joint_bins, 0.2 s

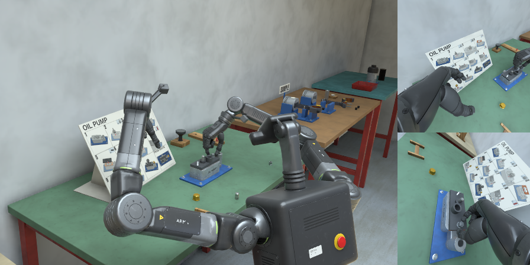R joints 127 20 -83 58 122 -82 -43, 637 -44 83, 0 0 -100, 8 100 0, 11, tips 15 28 124, 15 65 125, 7 43 74, -10 40 65, -22 39 60. L joints 3 109 69 96 115 -89 52, 458 332 259, 8 -50 -86, -99 -17 1, 70, tips 15 -4 125, 24 -89 126, 6 -89 126, -10 -40 66, -22 -39 60. Torso joints 78. Base. Camera -636 844 714, 80 -51 -33, -52 -85 5

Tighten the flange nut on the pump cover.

127 127 129 126 129 126 123 29 128 128 128 128 128 128 128 128 128 128 128 128 128 128 128 128 128 128 128 128 128 128 187 128 128 128 128 128 128 128 128 128 128 128 128 128 128 128 128 128 128 128
